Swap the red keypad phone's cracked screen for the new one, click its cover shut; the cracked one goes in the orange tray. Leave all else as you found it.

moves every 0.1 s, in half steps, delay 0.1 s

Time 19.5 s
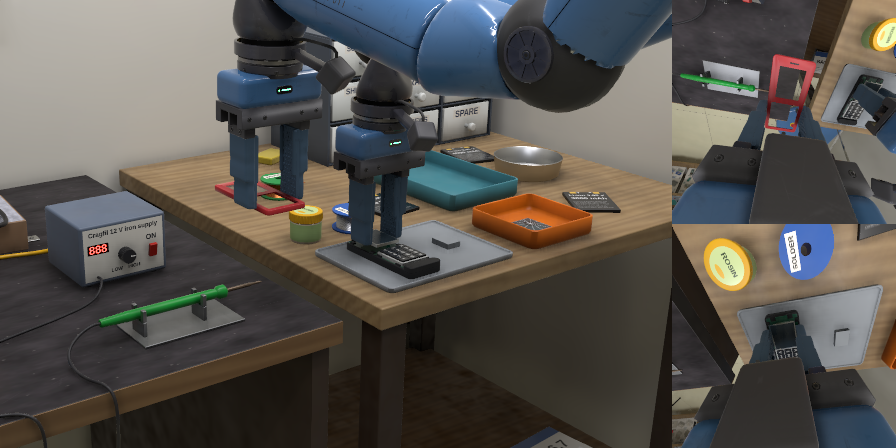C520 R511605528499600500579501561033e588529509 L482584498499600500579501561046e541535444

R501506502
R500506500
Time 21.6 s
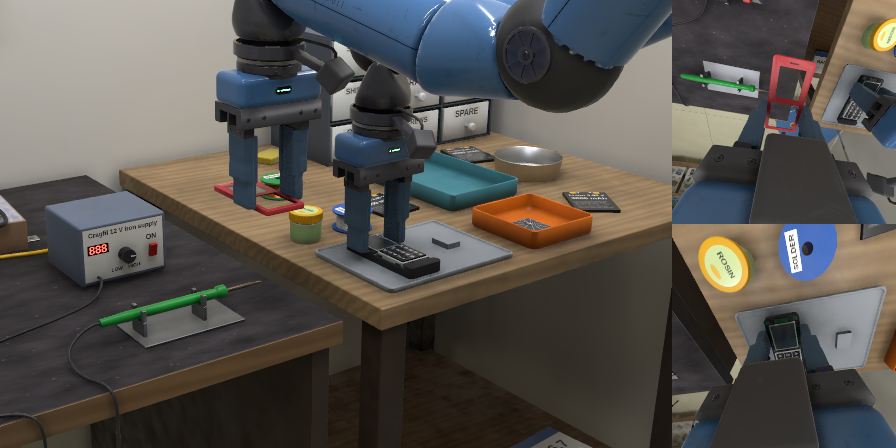C520 R511607528500600501579500561044e587529509 L482584498499600500579501561046e541535444

R514458507 L509500505
R537452518 L527500516
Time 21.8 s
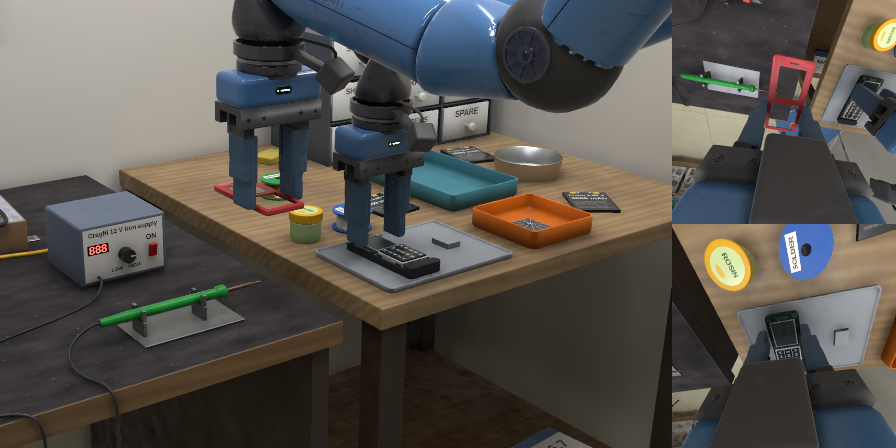C520 R511604528499600501579500561044e588530509 L482585498499600500579501561046e541535444

R562458529 L549502530
R581476537 L571504544
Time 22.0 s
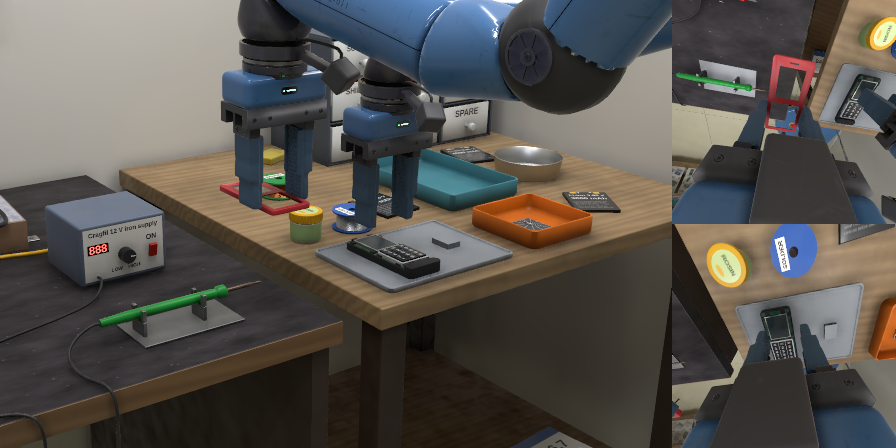C520 R515599530499600501579500561044e593533509 L485585499499600500579501561046e542535444

R586488542497500499500 L584504552
R582492539 L587506554
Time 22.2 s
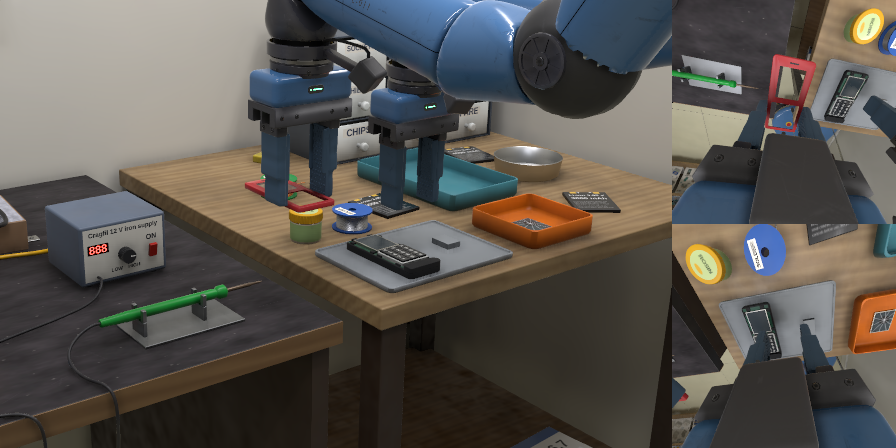C520 R523595534499600501579500561044e600538509 L492585504499600500579501561046e546536445

R568494532 L587508554
R548496522 L584510553
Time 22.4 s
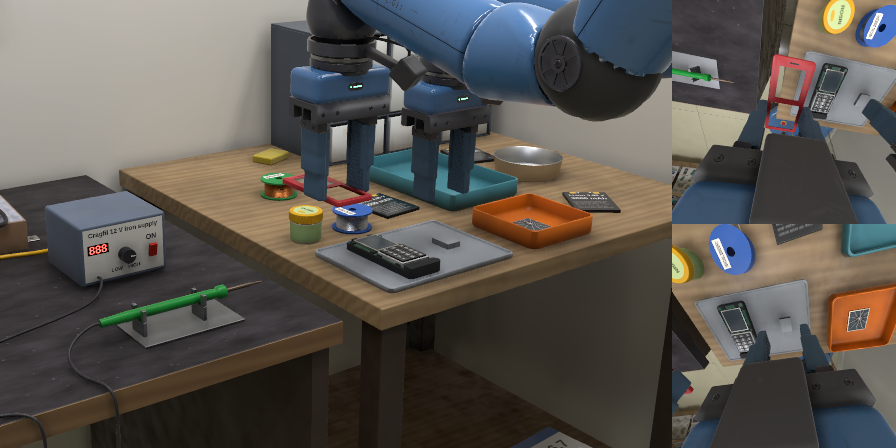C520 R533594538499600500579501561044e607541509 L502586510499600499579501561046e550537447

R527498512 L569524543
R511500504 L542542524
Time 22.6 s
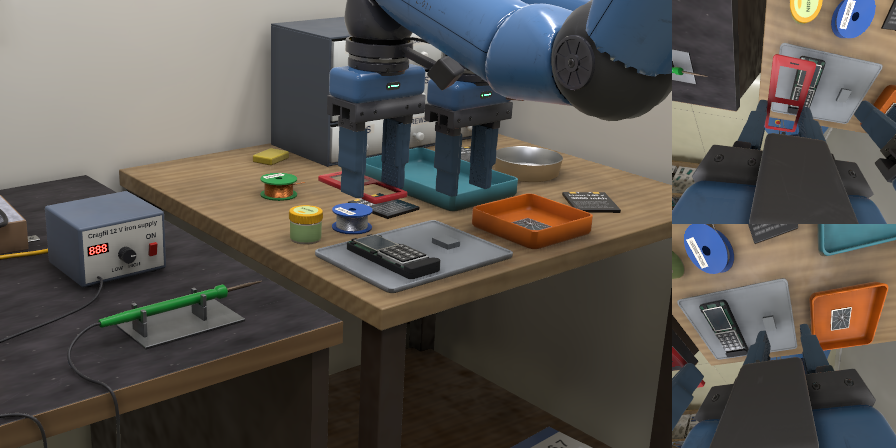C520 R538594541499600500579501561044e612543509 L512587516499600499579501561046e554537449

R503500501 L518552511
L504554505500500500500
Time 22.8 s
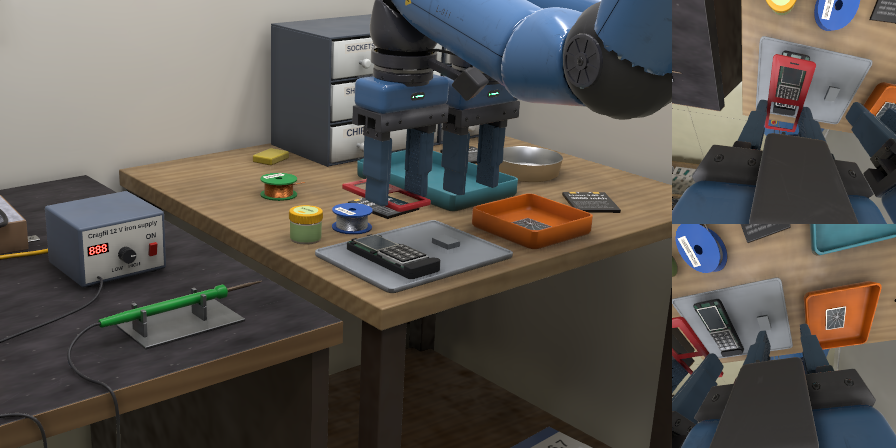C520 R540594542499600500579500561044e613543509 L517592519499600499579501561046e556537450

L500548500
L500540500
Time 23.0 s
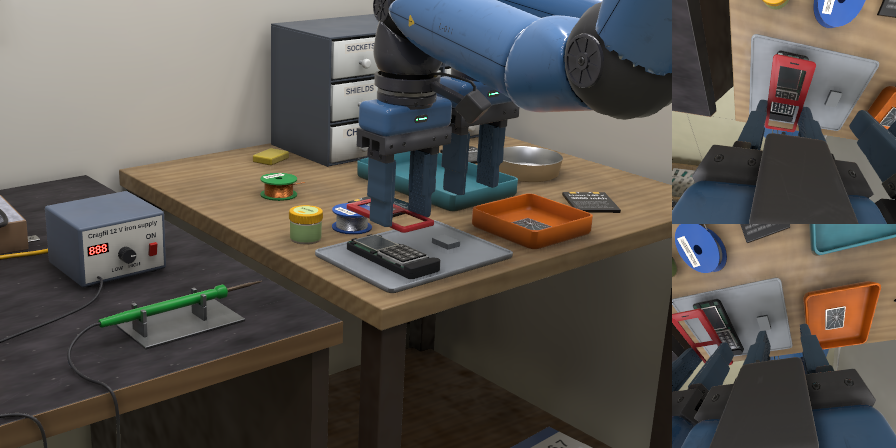C520 R540594542500600500579500561044e613543509 L518598520499600499579501561046e556537450

L500528500
hold
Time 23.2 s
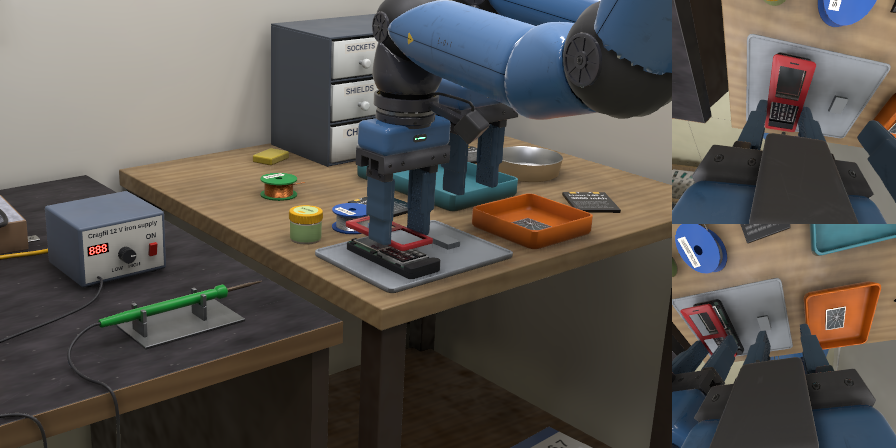C520 R540594542500600500579500561044e613543509 L518603520499600499579501561046e556537450

hold
hold
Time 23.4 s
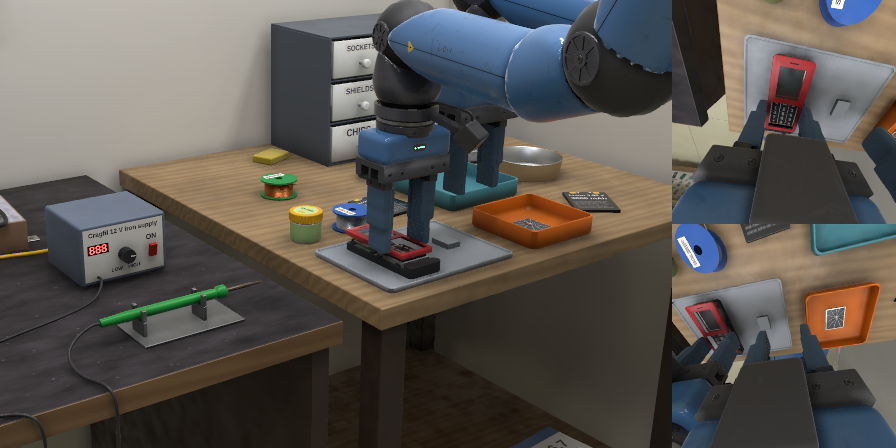C520 R540594542500600500579500561044e612543509 L518604520499600499579501561046e556537450

hold
L501504497
L501508497
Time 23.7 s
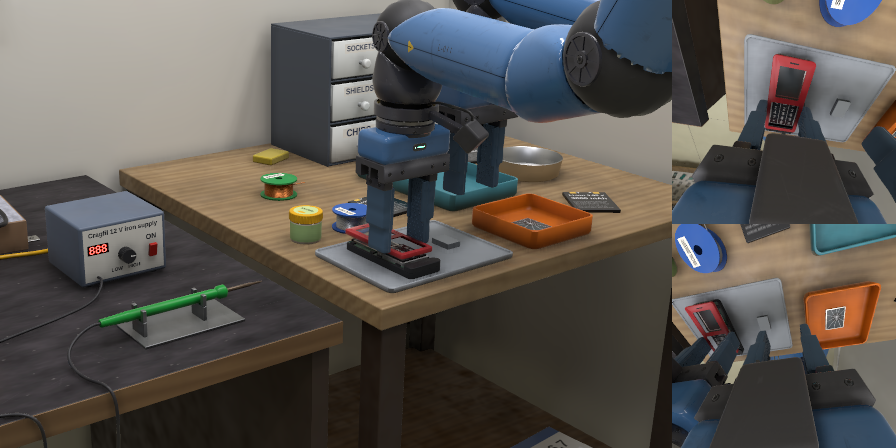C520 R540594542500600500579500561044e612543509 L517604520499600499579501561046e556537450

L502510499
L500512500
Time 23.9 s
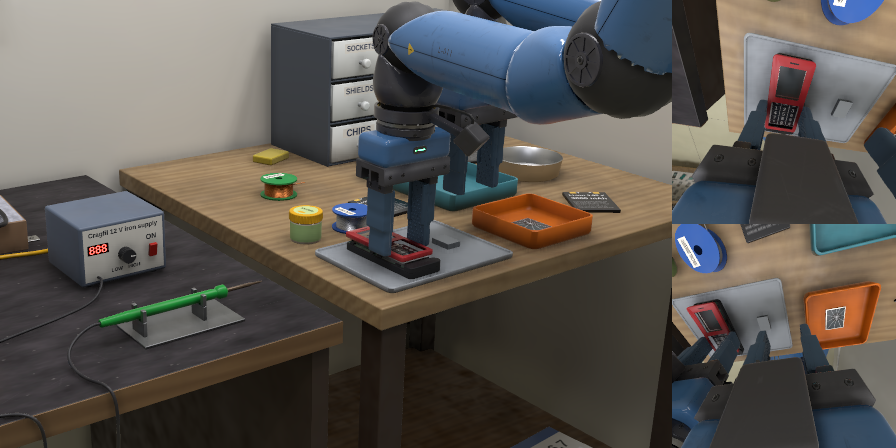C520 R540594542500600500579500561044e612543509 L518605520499600499579501561046e556537450

L500518500
L500522500
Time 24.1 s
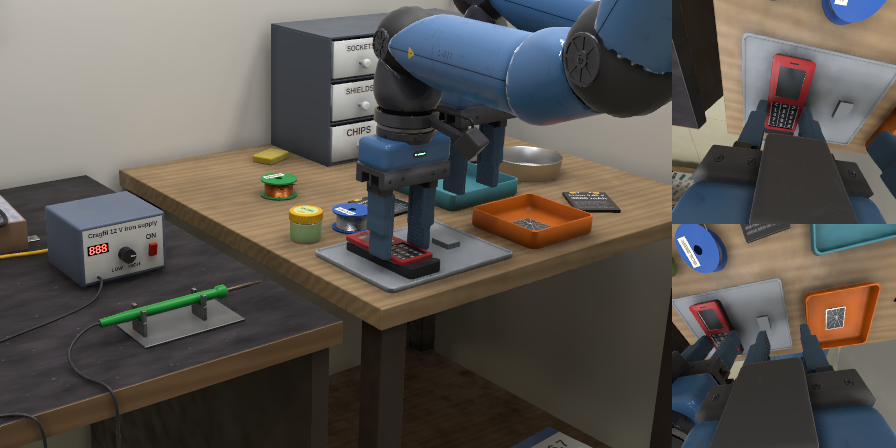C520 R540594542500600500579500561044e612543509 L518606520499600499579501561046e556537450

L499530498
L499536498
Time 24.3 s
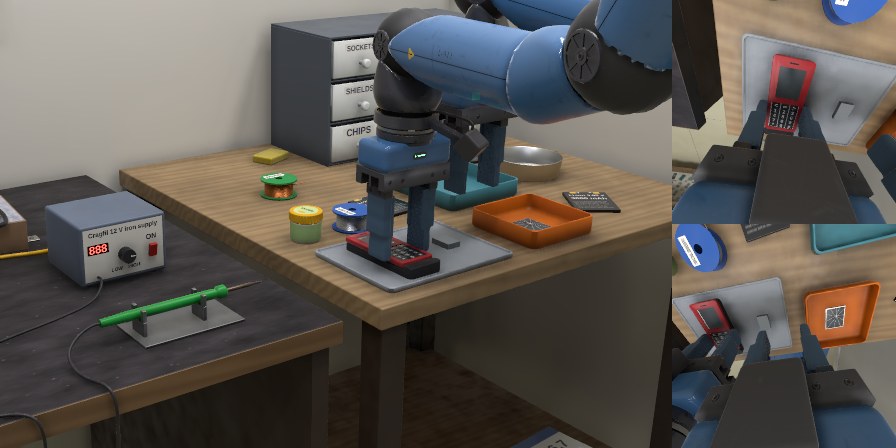C520 R540593541499600500579500561044e612543509 L518606520499600499579502561046e555536451

L501536497
hold
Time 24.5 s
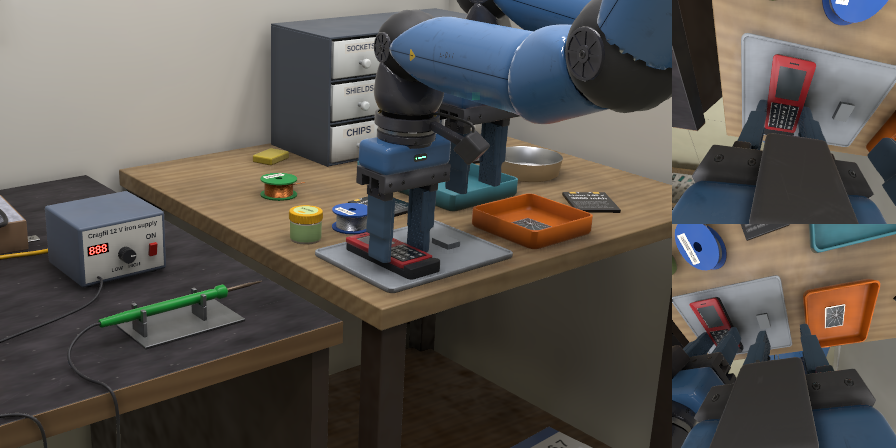C520 R540593541499600501579500561044e613543509 L518607520498600500579501561046e555536451

hold
L501530497
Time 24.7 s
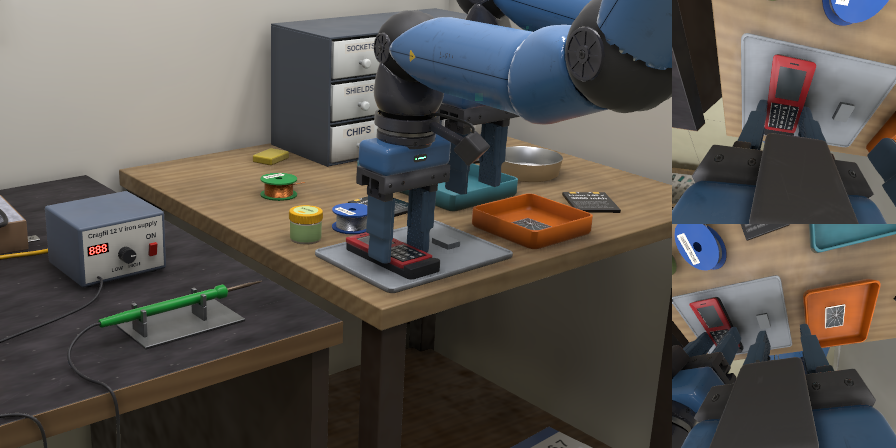C520 R540593541499600501579500561044e613543509 L518607520498600500579501561046e555536451

L501512497
L501494497
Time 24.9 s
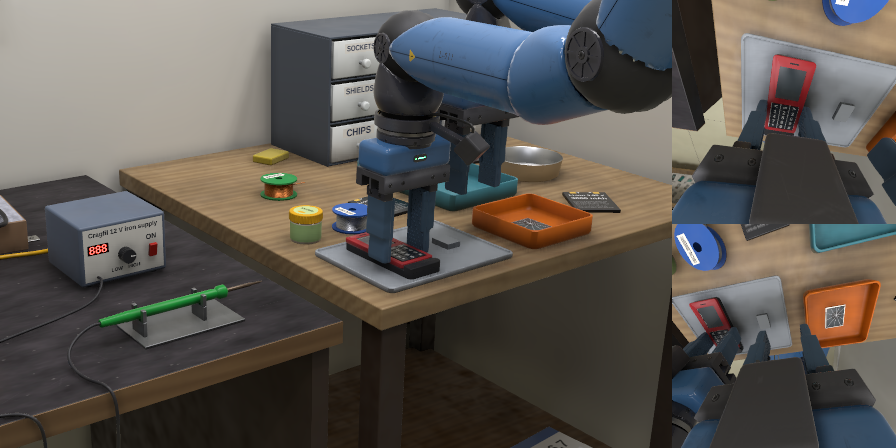C520 R540593541499600501579500561044e613543509 L518607520498600500579501561046e555536451

L501490497
hold
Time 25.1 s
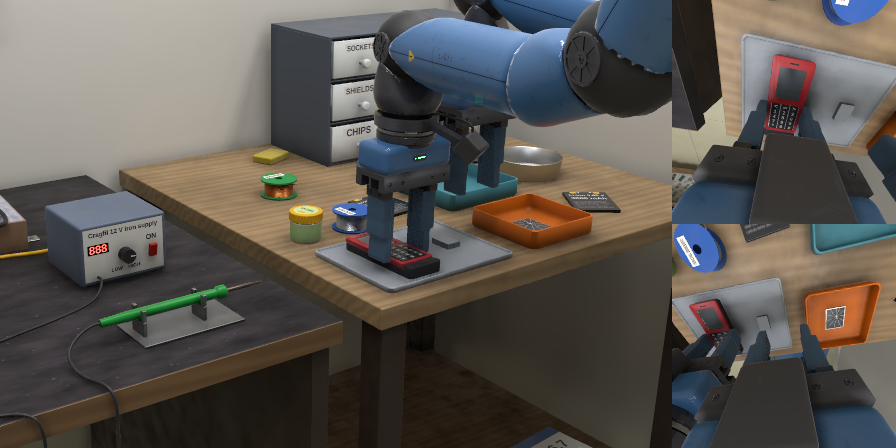C520 R540594542500600500579500561044e613543509 L518607520499600499579501561046e556537450

hold
hold
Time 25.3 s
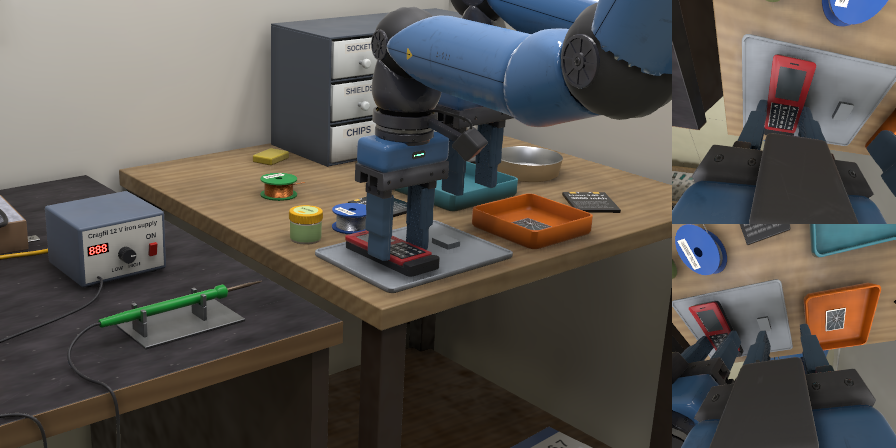C520 R539594542500600500579500561044e612543509 L517606520499600499579501561046e556537450

hold
hold
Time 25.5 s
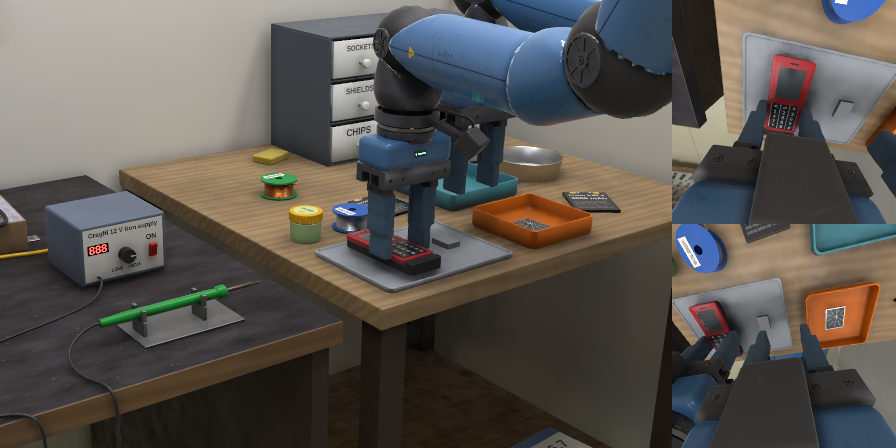C520 R540594542499600500579500561044e612543509 L518606520499600499579501561046e556537450

L499500503
L499500503
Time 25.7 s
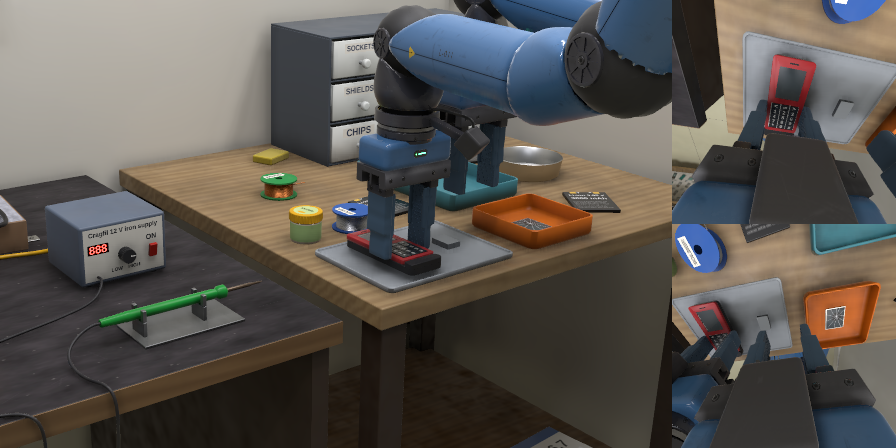C520 R540594542500600500579500561044e613543509 L518606520499600499579501561046e556537450

hold
hold
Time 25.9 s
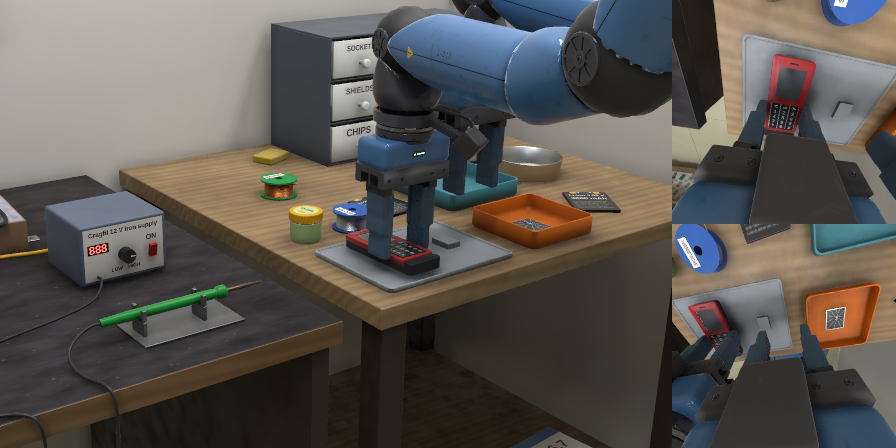C520 R539594542500600500579500561044e612543509 L517606520499600499579501561046e556537450

hold
hold
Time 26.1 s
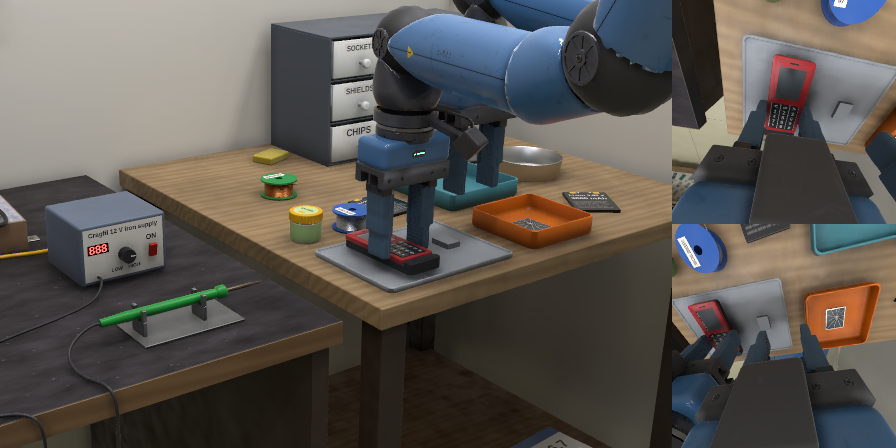C520 R540594542500600500579500561044e612543509 L518606520499600499579501561046e556537451

L499504498
L499508498500500500516
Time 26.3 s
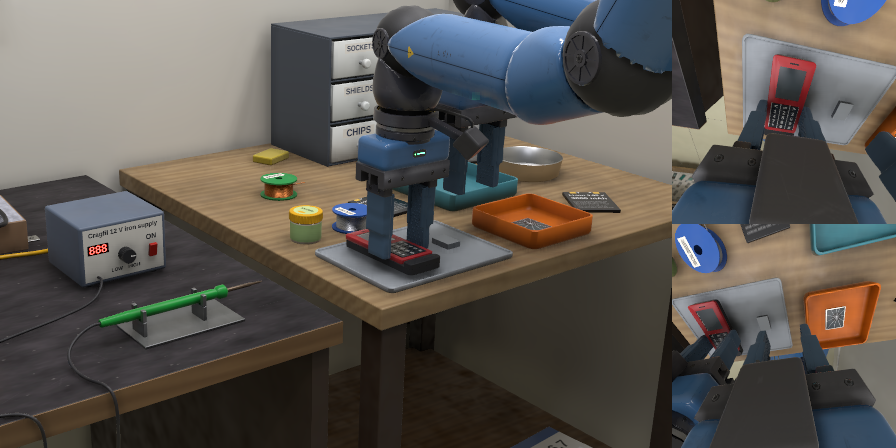C520 R540594542500600500579500561044e612543509 L518606520499600499579501561046e556537451

L500506500
hold
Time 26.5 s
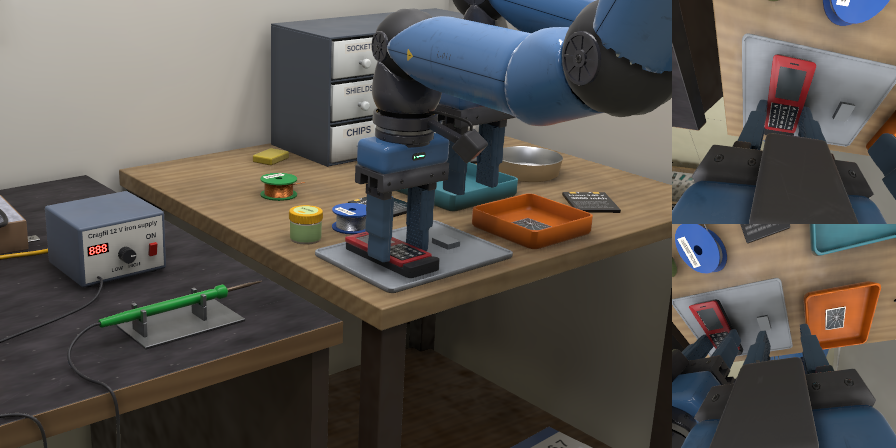C520 R540594542500600500579500561044e612543509 L517607520499600499579501561046e556537450

hold
hold
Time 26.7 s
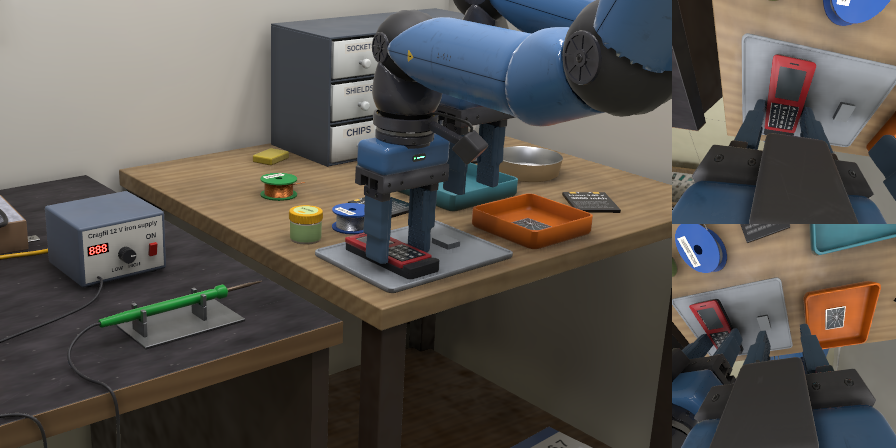C520 R540594542500600500579500561044e612543509 L517607520499600499579501561058e556537451

hold
L500496500
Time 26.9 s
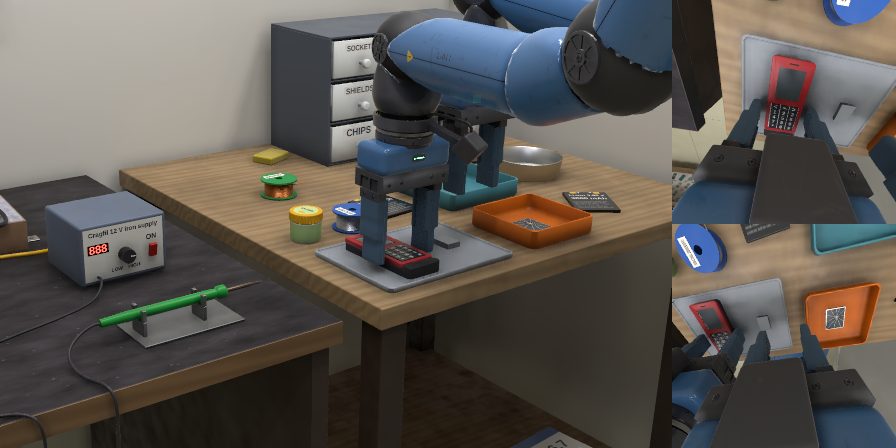C520 R540594542500600500579500561044e612543509 L517607520499600499579501561062e556537451

L502484499
L501468497
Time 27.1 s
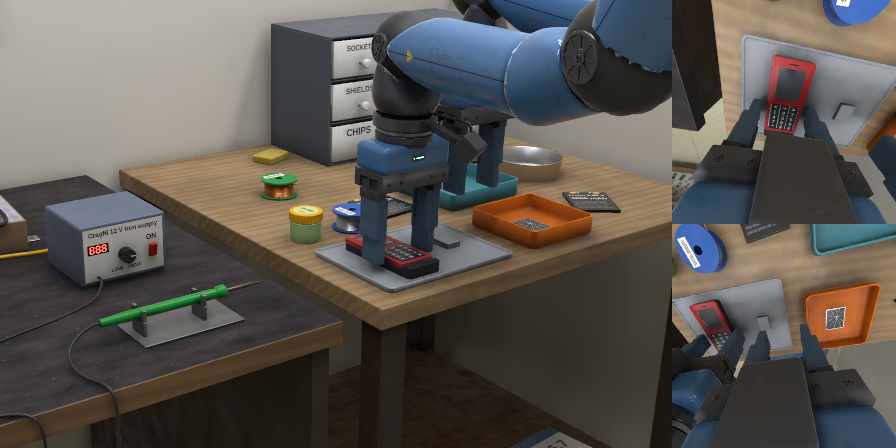C520 R540594542500600500579500561044e612543509 L517607520499600499579501561062e555537451

L497448493
L489434485
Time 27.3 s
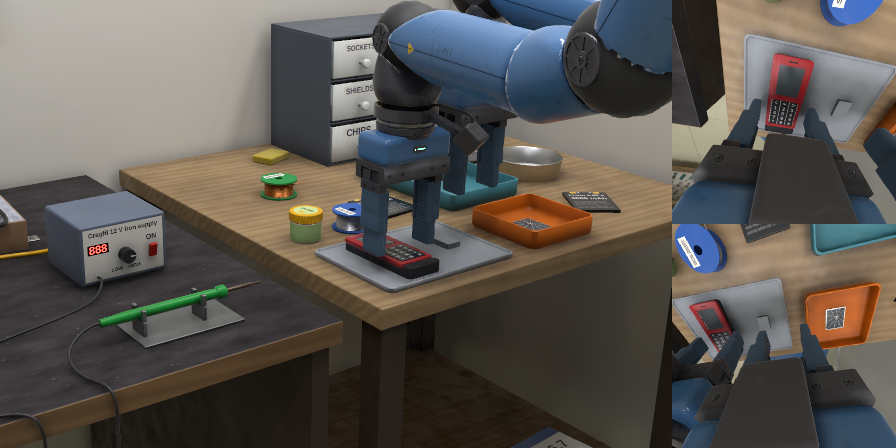C520 R540594542500600500579500561044e612543509 L517603520499600499579501561062e556537450

L482434475
L479444468
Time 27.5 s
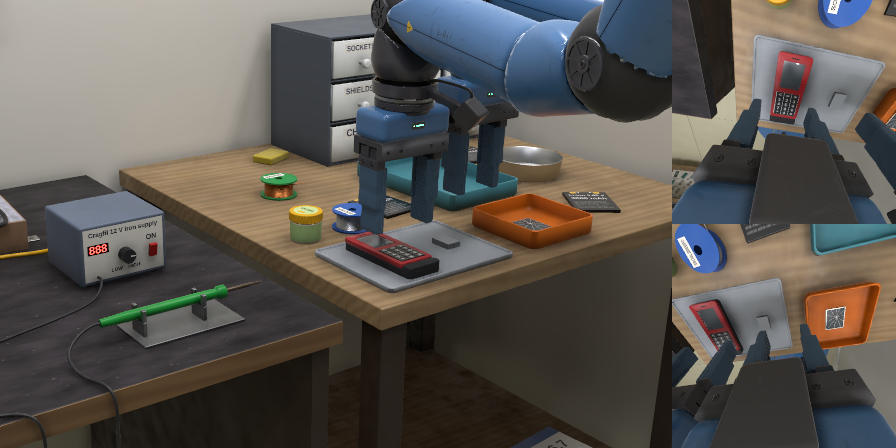C520 R540594542500600500579500561044e612543509 L516596519499600500579501561062e556538449

L481458474
L487472482
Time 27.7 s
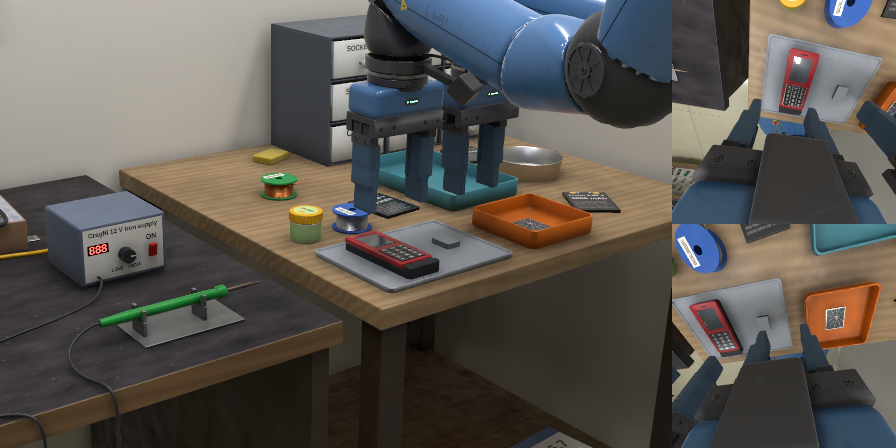C520 R540594542500600500579500561044e612543509 L514590515499600500579501561062e555539447

L494488492
L498498496
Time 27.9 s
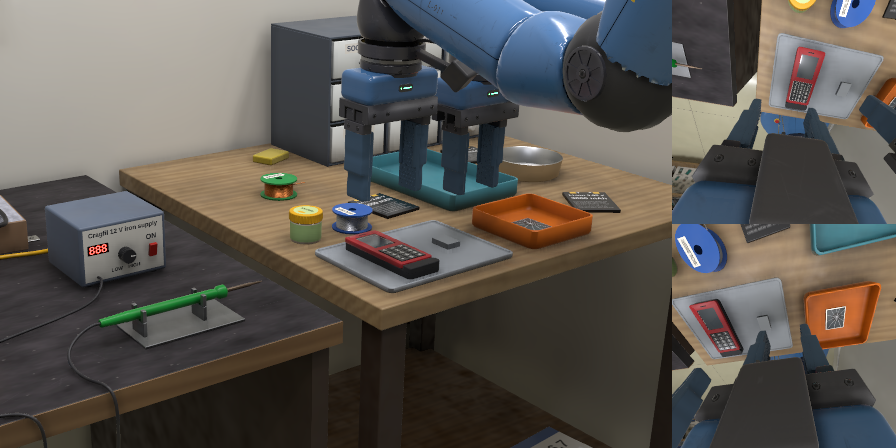C520 R540594542500600500579500561044e612543509 L512586513499600500579501561062e555539446

hold
hold
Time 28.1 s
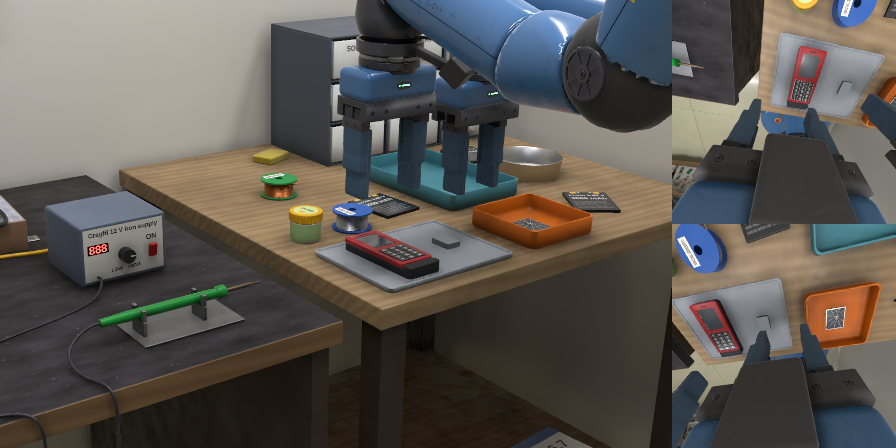C520 R540594542500600500579500561044e612543509 L512586513499600499579501561062e555539446

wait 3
L502498499
hold
hold
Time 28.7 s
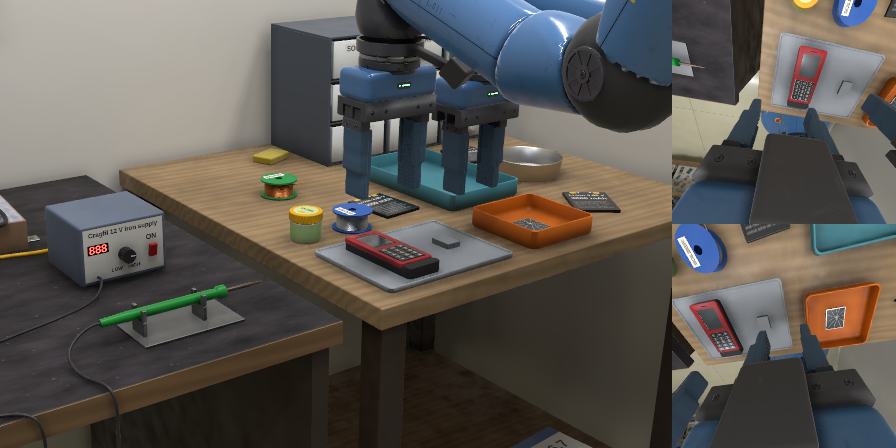C520 R540594542500600500579500561044e612543509 L512586512499600499579501561062e555539446

hold
hold
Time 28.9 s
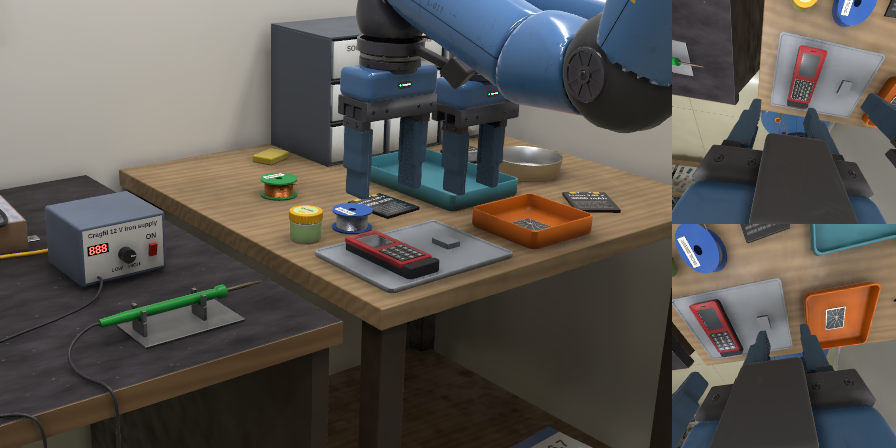C520 R540594542500600500579500561044e612543509 L512586512499600499579501561062e555539446

hold
hold
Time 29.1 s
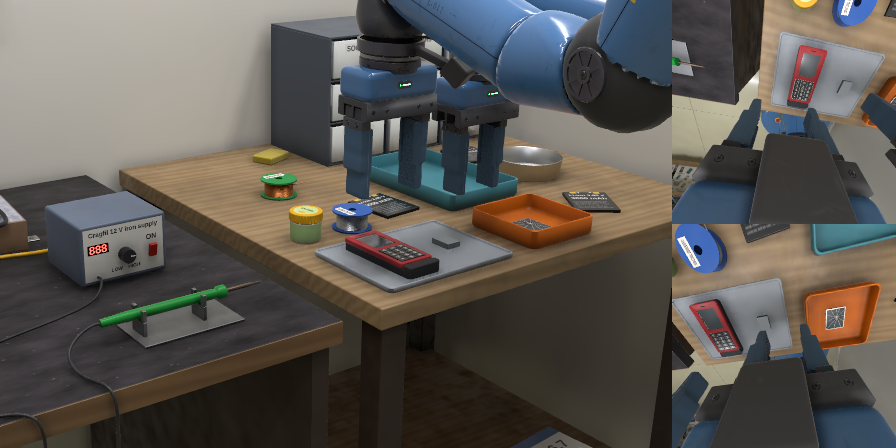C520 R540594542500600500579500561044e612543509 L512586512499600499579501561062e555539446

hold
hold
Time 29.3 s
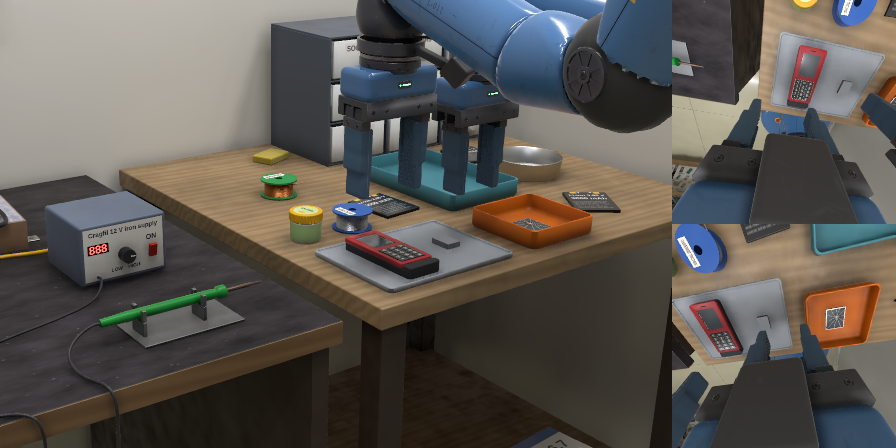C520 R540594542500600500579500561044e612543509 L512586512499600499579501561062e555539446

hold
hold
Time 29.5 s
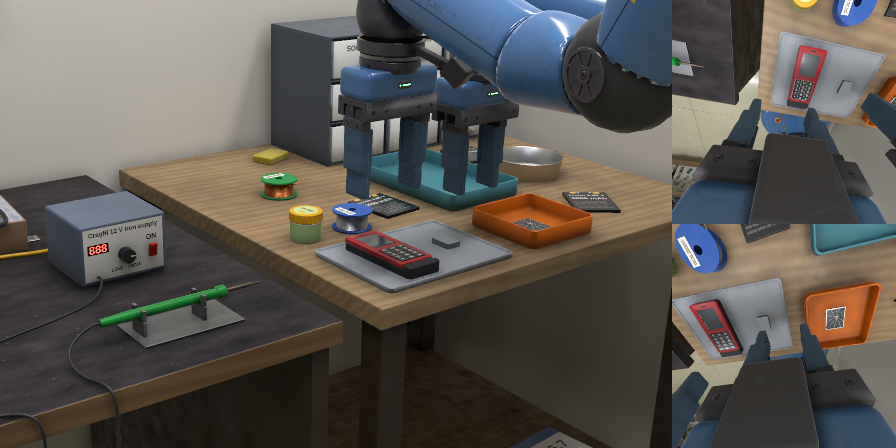C520 R540594542500600500579500561044e612543509 L512586512499600499579501561062e555539446

done
